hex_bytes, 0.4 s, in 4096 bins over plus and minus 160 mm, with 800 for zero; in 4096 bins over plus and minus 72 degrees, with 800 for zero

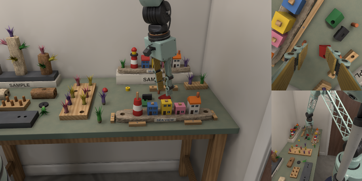R 130 458 906, 15 99 7, -50 1 87, 56. Base. Camera 544, 0 46 89, 100 1 0

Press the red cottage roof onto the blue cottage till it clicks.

77395E93E7D079873FAEA800800800
